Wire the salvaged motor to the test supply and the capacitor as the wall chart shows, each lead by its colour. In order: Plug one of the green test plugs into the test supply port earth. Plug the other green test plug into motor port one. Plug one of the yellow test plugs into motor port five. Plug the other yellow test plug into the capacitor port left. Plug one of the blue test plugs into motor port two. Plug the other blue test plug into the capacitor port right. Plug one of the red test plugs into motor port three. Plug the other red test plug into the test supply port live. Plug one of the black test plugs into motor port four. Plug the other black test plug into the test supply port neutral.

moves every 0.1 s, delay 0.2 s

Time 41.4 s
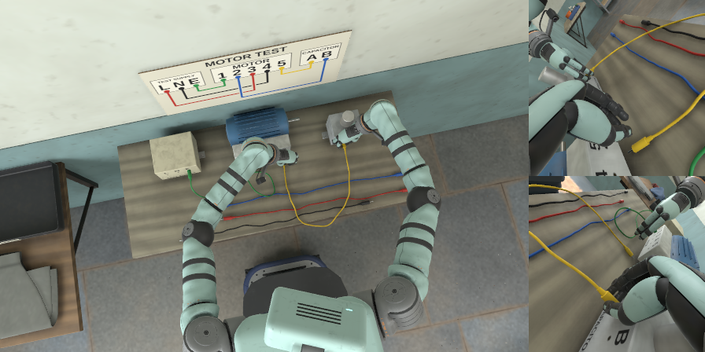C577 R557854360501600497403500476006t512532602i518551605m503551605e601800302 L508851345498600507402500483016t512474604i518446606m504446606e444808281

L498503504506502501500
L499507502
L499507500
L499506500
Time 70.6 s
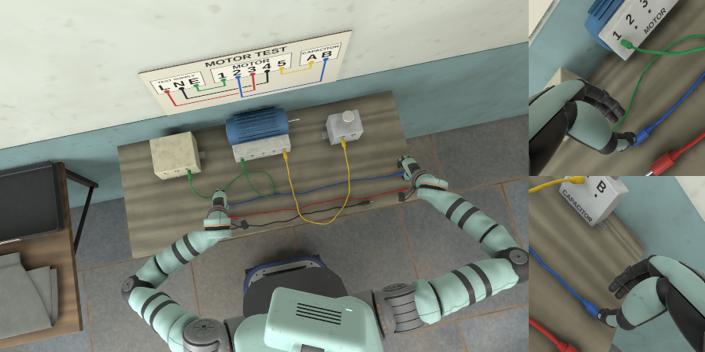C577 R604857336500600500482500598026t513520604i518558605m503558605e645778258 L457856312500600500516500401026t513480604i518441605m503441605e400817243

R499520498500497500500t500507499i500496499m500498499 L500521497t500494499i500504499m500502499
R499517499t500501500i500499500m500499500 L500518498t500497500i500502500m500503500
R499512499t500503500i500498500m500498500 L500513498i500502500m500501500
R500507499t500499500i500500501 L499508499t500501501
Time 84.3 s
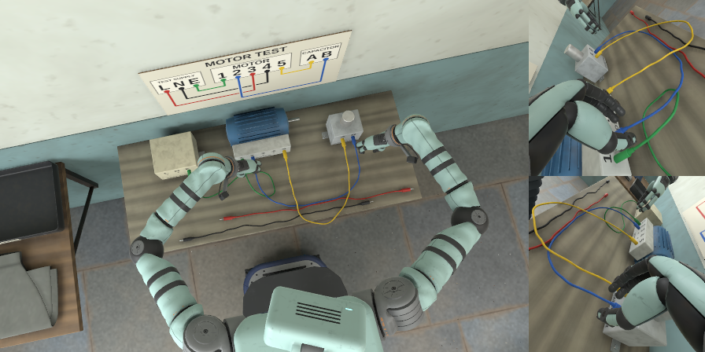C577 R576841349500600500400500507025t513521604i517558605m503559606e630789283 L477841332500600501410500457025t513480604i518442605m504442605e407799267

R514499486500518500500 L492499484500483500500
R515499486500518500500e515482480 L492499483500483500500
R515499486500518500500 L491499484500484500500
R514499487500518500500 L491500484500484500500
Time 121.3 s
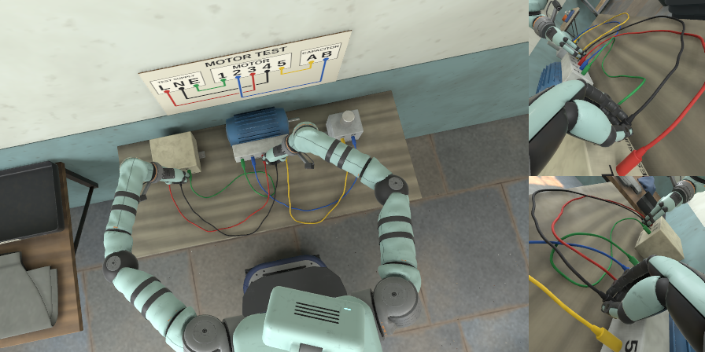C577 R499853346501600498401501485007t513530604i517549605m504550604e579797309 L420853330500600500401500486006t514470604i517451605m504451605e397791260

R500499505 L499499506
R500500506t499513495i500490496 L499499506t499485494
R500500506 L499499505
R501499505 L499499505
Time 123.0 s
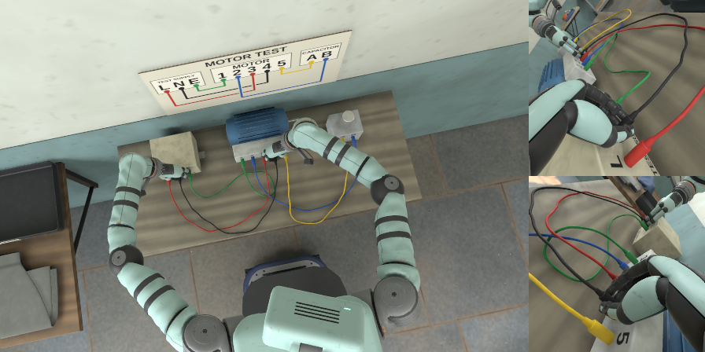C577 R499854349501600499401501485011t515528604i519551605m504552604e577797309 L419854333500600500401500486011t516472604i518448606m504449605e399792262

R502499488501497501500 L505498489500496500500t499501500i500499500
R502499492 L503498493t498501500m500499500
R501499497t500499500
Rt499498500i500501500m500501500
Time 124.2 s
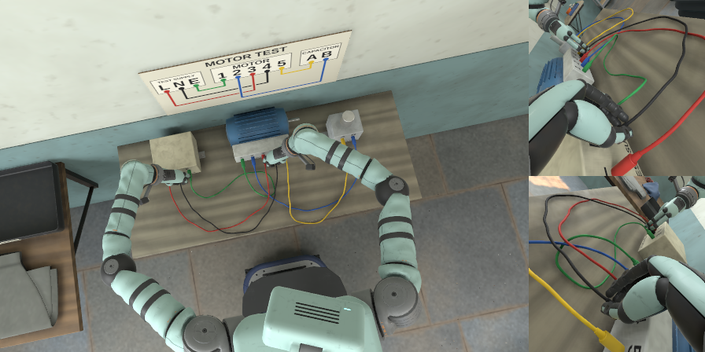C577 R499854344500600500402500481007t513530604i518548605m504550605e580798308 L420854329500600500402500480007t513471604i518453605m503450605e395791257

Rt500505499i500498500 Lt500496499i500502500m500501500
Rt500506498i500497499 Lt500494498i500503499m500502499
R501498500m500497499 Lt501493498i500504498m500503499
Rt501507498i500496499 L501498500
R501498502 L501498502
R501498505t500508498 L500498503t500493498i499504499
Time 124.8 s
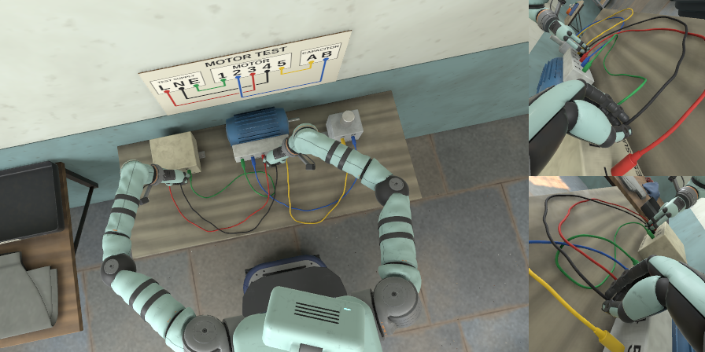C577 R499854344500600500402500481004t513532604i518547605m504550605e580798309 L420854329500600500402500480004t513469604i518454605m503451605e396791257

R501498506t500508497i499495498m500496498 L499498505t500492497i499505498
R501499507t499509497i499494498 L499498506t500491497i499506498m500503499
R500499508t498508497 L499498507t499490497
R500499509i499495498m500496499 L499499508
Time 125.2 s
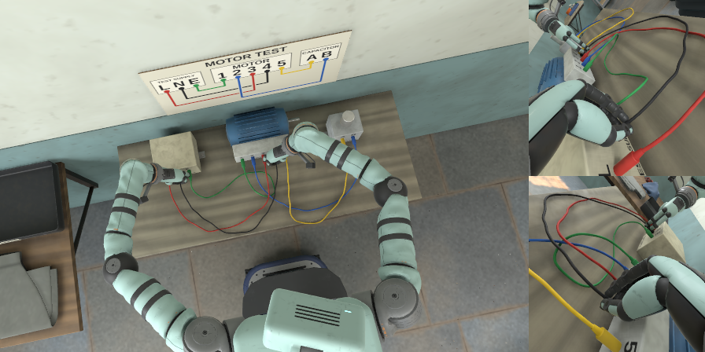C577 R499853346500600500402500481004t517532604i518547605m504550605e578798309 L420853330500600500402500481004t516469604i518454605m503451605e397791259

R500499510 L499499508i500507498
R500499510 L499499508500500500500
R499500507 L500499507t496492497i499506497
Lt495494498i499505498
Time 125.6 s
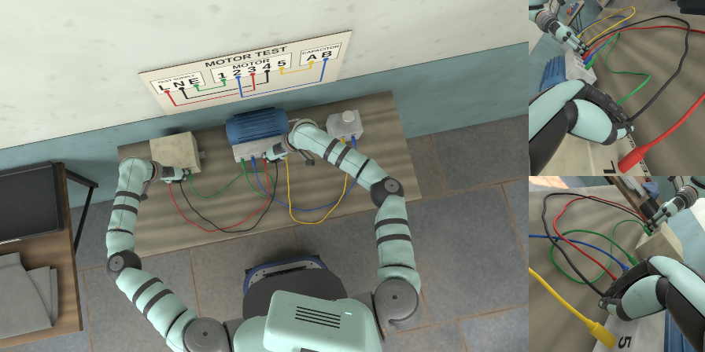C577 R499853347500600500402500481004t519532604i518548605m504550606e575798309 L419853332500600500402500481004t519468604i519453605m503450605e399792261

Lt494495498m500503499
R501499504 L500499504
R502499502 L500499502
R502500500 L500499500t495494498
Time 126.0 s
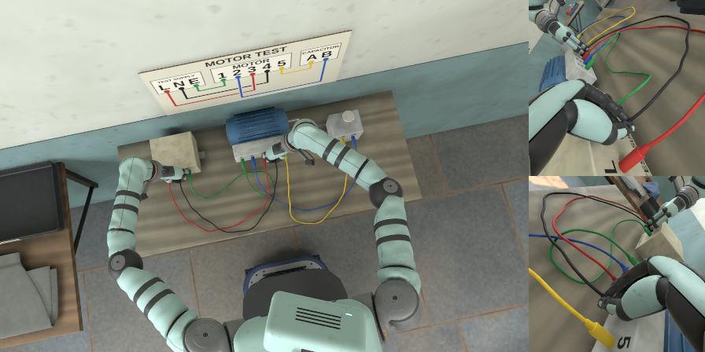C577 R499853347500600500402500481004t519532604i518548605m504549606e575798309 L420853332500600500402500481004t519469604i518453605m503451605e399792261

R502499499 L501499498
R501499498 L502498497t495492497
R501499498
hold
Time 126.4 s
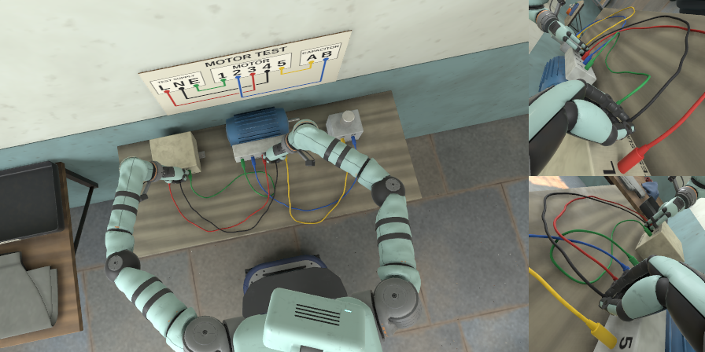C577 R499853347500600500402500481004t518532604i517547605m504549606e577798309 L420853331500600500402500481004t517469604i518454605m503451605e397792259

Lt497492498
Rt498508497m500495498
Rt499506498i500496499m500497499 Lt498496499i500502499m500502499
Rt500502500i500499500m500499500 Lt499499499i500501500m500501500
R501498498t500499500i500501500m500501500 L501499498t500500499i500499500m500499500
Rt500499500i500501500m500501500 Lt500501500i500499500
R502498497t500498500i500502500m500502500 L501497497t500502500i500498500m500498500
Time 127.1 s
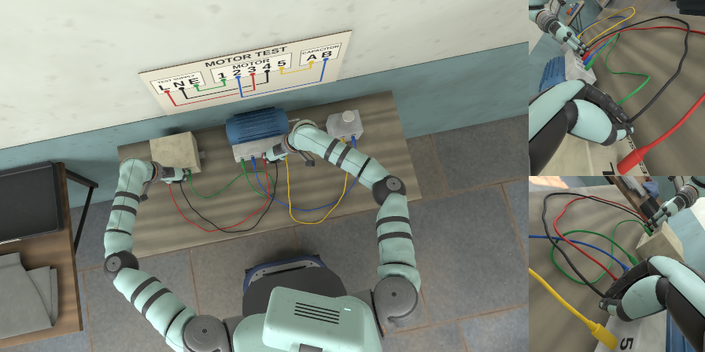C577 R499853347500600500402500481005t518531604i517548605m503550606e578798309 L420853331500600500402500481005t517470604i518453605m503451606e397791259

R502493497t500498500i500503500m500503500 L502492497t500502500i500497500m500497500
R501487497t499494500i500506500m500506500 L502487497t499506500i500493500m500494500
R502480495t497489500i500511500m500510499 L502480495t498511500i500488500m500490500
R503473492t497490500i500510500e508484504 L502473492t497510500
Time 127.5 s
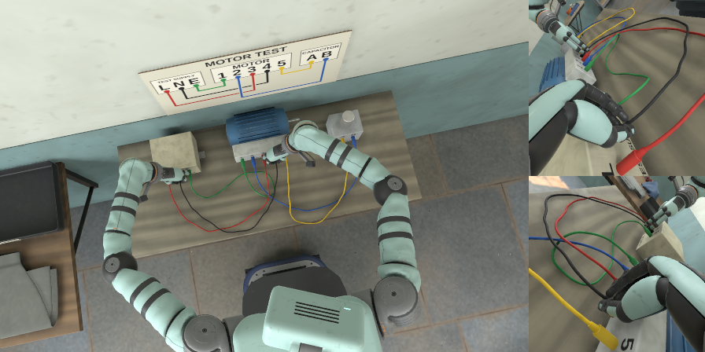C577 R499852346500600500402500481010t517529604i517550605m503553606e579796309 L420852330500600500402500481010t517472604i518451605m503448606e396790258

R504466484t497493500e514479504 L504466485i500493500
R505461477m500501500 L506461477t498503500
R506461471t498498500 L506460471
R508463467 L507463467
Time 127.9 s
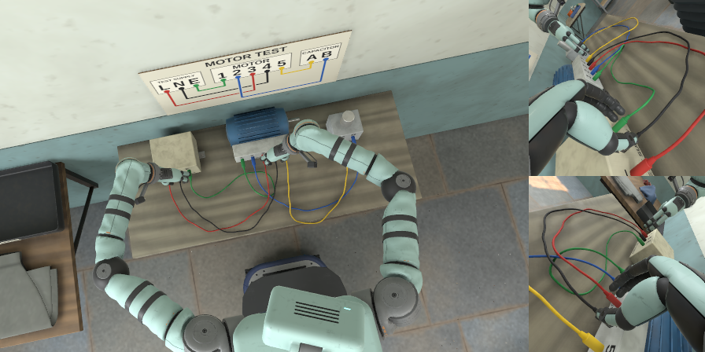C577 R500839341500600501402500481030t514518604i517561605m503562605e586788310 L421839326499600500402500480030t514482604i518439605m503439606e390782250

R508464466 L508464465
R507466467 L508466466
R507471471 L506471471
R506477477 L505477477
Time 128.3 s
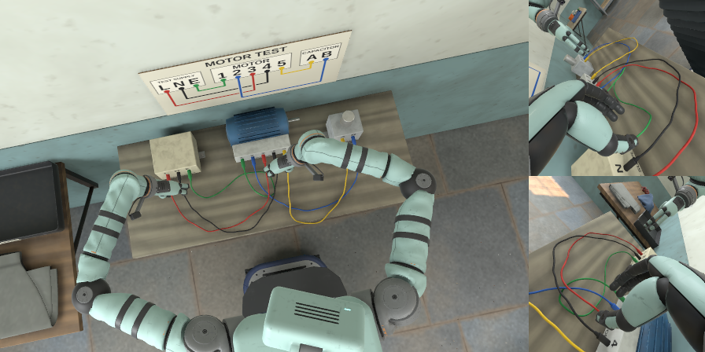C577 R503823327500600501402500481031t513517604i517561605m503561605e595778309 L424823311499600501402499480032t513483604i518439605m503439606e384771237

R503486487 L503486487
hold
hold
L501499500
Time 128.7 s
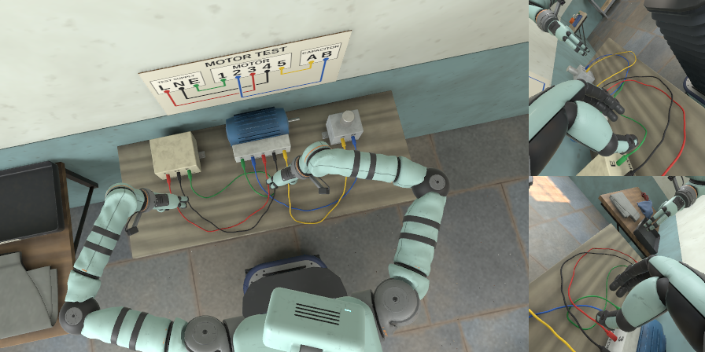C577 R505816319500600501402500481031t513517604i517561605m503561605e598774309 L425816303500600501402500480032t513483604i518439605m503439606e382767232

Le501496503
hold
hold
hold
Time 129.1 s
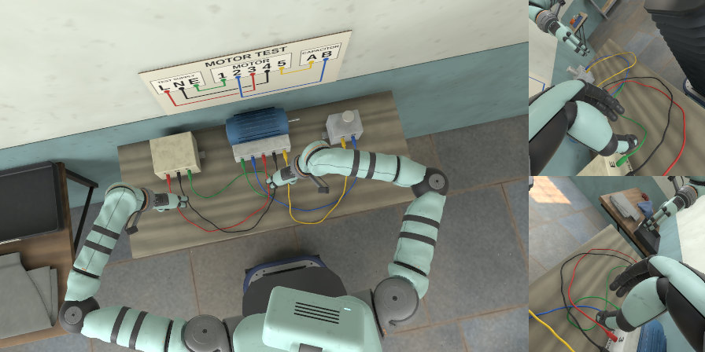C577 R505816320500600500402500481031t513517604i517561605m503561605e598774308 L425816304500600500402500481032t513483604i518439605m503439606e383766232

R501499499
hold
hold
hold
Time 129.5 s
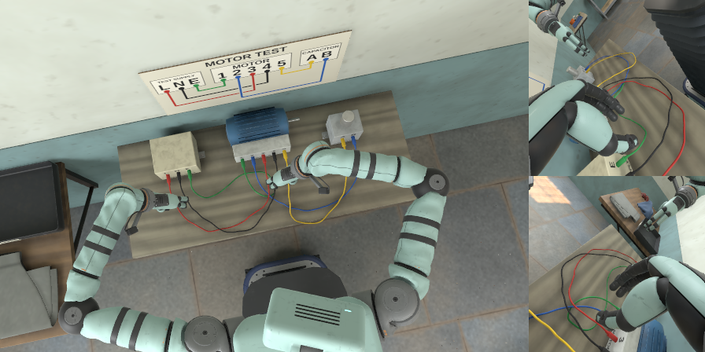C577 R505816319500600500402500481031t513517604i517561605m503561605e598774308 L425816303500600500402500481032t513483604i518439605m503439606e383766232

hold
hold
hold
hold
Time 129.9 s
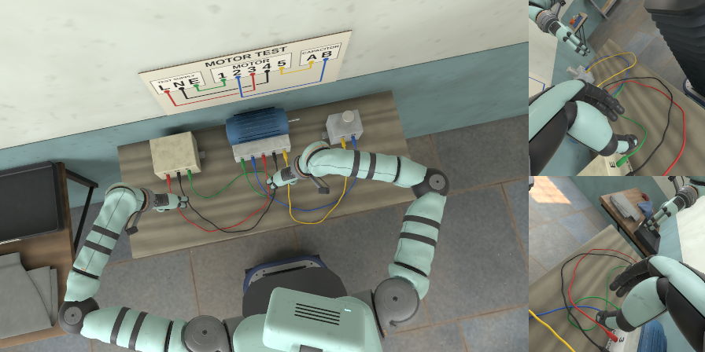C577 R505816319500600500402500481031t513517604i517561605m503561605e598774308 L425816303500600500402500481032t513483604i518439605m503439606e383766232

hold
hold
hold
hold
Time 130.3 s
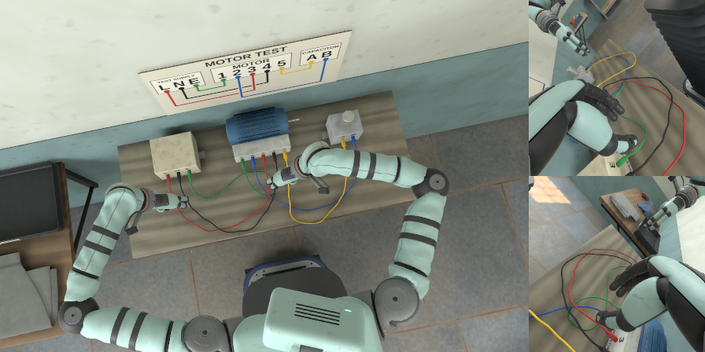C577 R505816319500600500402500481031t513517604i517561605m503561605e598774308 L425816303500600500402500481032t513483604i518439605m503439606e383766232

done
